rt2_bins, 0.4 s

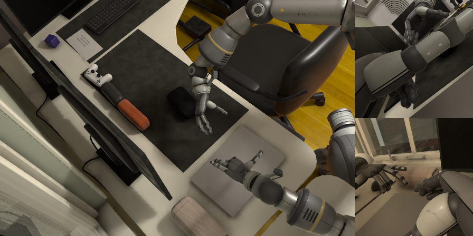R 694 -103 155, -56 61 -56, 67 73 12, 81, tips 13 -10 103, 18 87 105, 4 90 105, -11 90 102, -24 88 85. L 670 49 106, 32 -39 -86, -55 67 -50, 0, tips 104 -16 34, 16 -26 80, 4 -29 81, -14 -91 103, -35 -102 73. Camera 686 522 1252, 11 -52 -85, -98 8 -18

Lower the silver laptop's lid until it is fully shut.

0 126 128 128 128 128 128 0 128 128 128 128 128 128 128 128 128 128 128 128 128 128 128 128 128 126 128 128 128 255 128 128 128 128 128 128 128 128 128 128 128 128 128 128 128
